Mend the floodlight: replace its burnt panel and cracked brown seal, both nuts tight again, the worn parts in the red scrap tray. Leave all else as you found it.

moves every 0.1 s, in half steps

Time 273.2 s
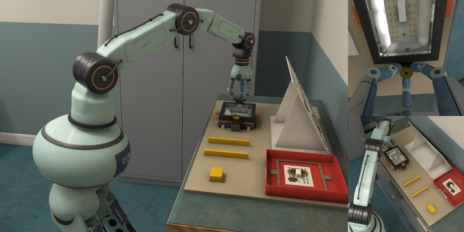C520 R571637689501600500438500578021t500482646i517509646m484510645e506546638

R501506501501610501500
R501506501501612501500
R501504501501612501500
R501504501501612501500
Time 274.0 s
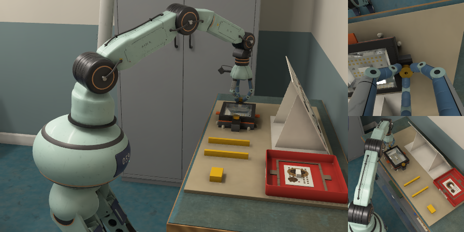C520 R571637689500600500583500556021t500482646i517508646m484509645e506546638

R501506501501610501500
R503506500501610501500
R503504500500610500500
R503504500500610500500
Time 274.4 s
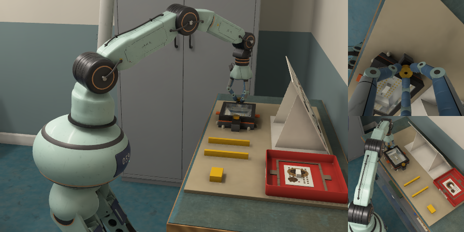C520 R571637689500600500597500477021t500481646i517508646m484509645e506546639

R503506500500610500500
R503506500500612500500
R503504500501610499500
R503504500501610499500
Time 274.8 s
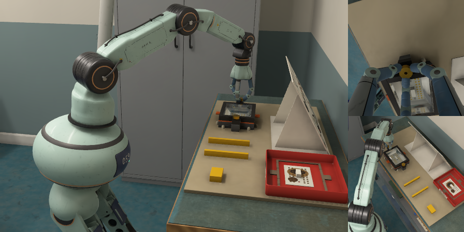C520 R571637689500600500550500413021t500482646i516509646m484509645e506546638

R503504500501612501500
R503504500501610501500
R503506500500612500500
R503506500500608500500t500518491i479488487m520487487
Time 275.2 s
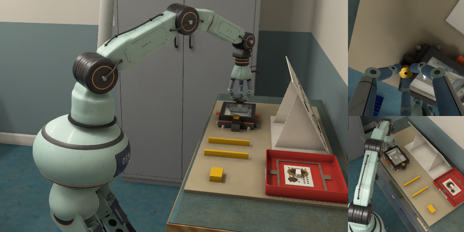C520 R571637689500600500471501404021t500482646i516509646m484509645e506546638

R503504500500576500500t500507497i491495496m509494496
Rt500499500i501500500m499500500
Rt500497500i503501500m498501500
R503506500499502501500t500495500i504501500m497502500
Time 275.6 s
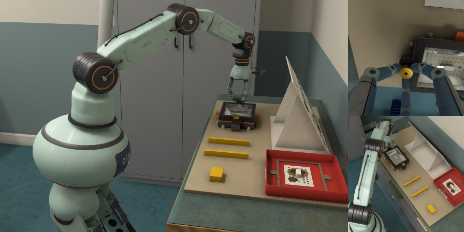C520 R571637689501600500441501419025t500480646i517510646m481510646e506546638

Rt500494500i505502500m496503500
Ri505503500m496503500
R500500500i506503501m498502500
R500500500501496499500i505503502
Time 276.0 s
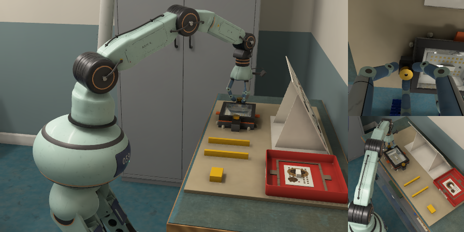C520 R571638689500600500440500420035t500474646i521512645m477513646e506547639

R500500500501462499500i504503502
R500500500500420500500i504502502
R500502500500398500500t500499501
R500502500500392500500
